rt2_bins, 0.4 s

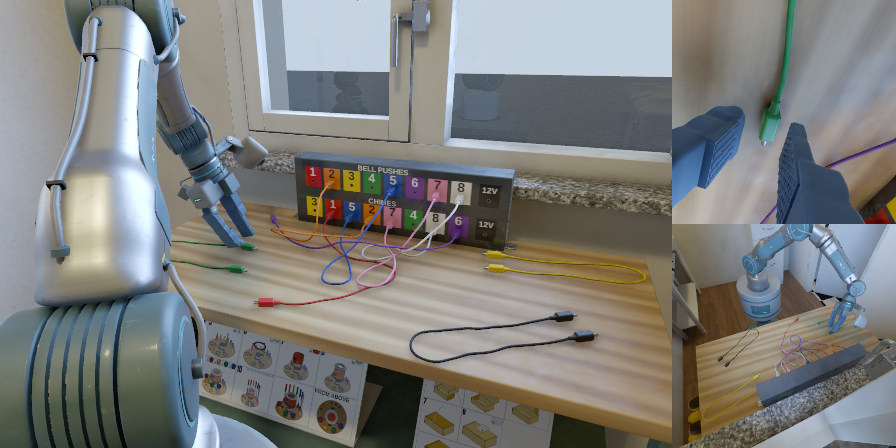R 503 448 37, 30 -23 -92, 93 30 23, 29. Base. Camera -60 -317 460, 68 61 -40, 66 -75 -3

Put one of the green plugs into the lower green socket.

0 129 128 113 128 128 130 207 128 128 128
